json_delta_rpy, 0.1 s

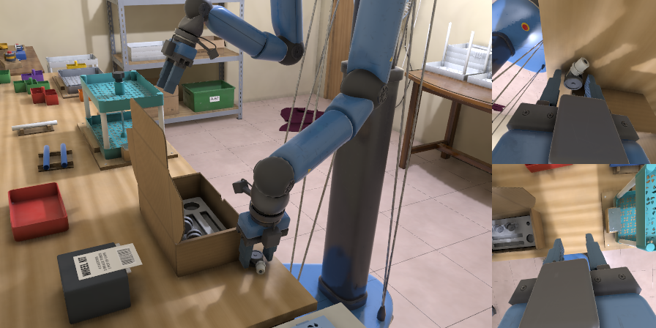R 415 -221 273, 45 0 -89, 0 -100 0, 43. L 414 265 21, -2 -26 -97, 100 -6 0, 46. Base. Camera 856 961 617, -46 -78 -42, -87 50 2

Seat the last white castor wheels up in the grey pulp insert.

{"left": {"position": {"x": -0.2, "y": -0.3, "z": -0.6}}}
